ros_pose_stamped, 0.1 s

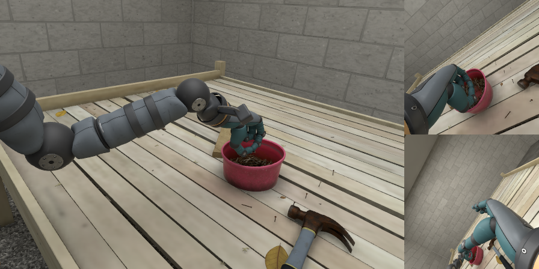R 532 -70 827, -6 98 17, 100 5 5, 96, tips 15 -12 123, 21 106 124, 4 106 125, -13 107 122, -28 104 102. L 512 459 555, 28 12 -95, -69 -66 -29, 0, tips 18 -40 106, 20 -51 107, 6 -45 63, -10 -43 56, -22 -42 51. Camera 395 -113 858, 0 91 -42, 100 2 5
right_pose: {position: {x: 0.5318, y: -0.0702, z: 0.8269}, orientation: {x: -0.429, y: -0.480, z: -0.541, w: 0.542}}
right_gripper: {position: 0.0960}
right_thumb: {thumb_x: 0.0149, thumb_y: -0.0120, thumb_z: 0.1231}
right_index: {index_x: 0.0211, index_y: 0.1056, index_z: 0.1242}
right_middle: {middle_x: 0.0039, middle_y: 0.1063, middle_z: 0.1253}
right_ring: {ring_x: -0.0126, ring_y: 0.1067, ring_z: 0.1216}
right_little: {little_x: -0.0281, little_y: 0.1043, little_z: 0.1022}
left_pose: {position: {x: 0.5120, y: 0.4593, z: 0.5551}, orientation: {x: -0.905, y: 0.396, z: -0.105, w: 0.114}}
left_gripper: {position: 0.0000}
left_thumb: {thumb_x: 0.0179, thumb_y: -0.0399, thumb_z: 0.1059}
left_index: {index_x: 0.0197, index_y: -0.0514, index_z: 0.1073}
left_middle: {middle_x: 0.0064, middle_y: -0.0446, middle_z: 0.0631}
left_ring: {ring_x: -0.0104, ring_y: -0.0429, ring_z: 0.0558}
left_little: {little_x: -0.0218, little_y: -0.0415, little_z: 0.0510}

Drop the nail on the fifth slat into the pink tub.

right_pose: {position: {x: 0.5318, y: -0.0703, z: 0.8268}, orientation: {x: -0.428, y: -0.480, z: -0.541, w: 0.542}}
left_pose: {position: {x: 0.5211, y: 0.4958, z: 0.5504}, orientation: {x: -0.920, y: 0.366, z: -0.108, w: 0.091}}
left_thumb: {thumb_x: 0.0179, thumb_y: -0.0438, thumb_z: 0.1038}
left_index: {index_x: 0.0202, index_y: -0.0476, index_z: 0.1051}
left_ring: {ring_x: -0.0102, ring_y: -0.0424, ring_z: 0.0559}
left_little: {little_x: -0.0212, little_y: -0.0410, little_z: 0.0514}
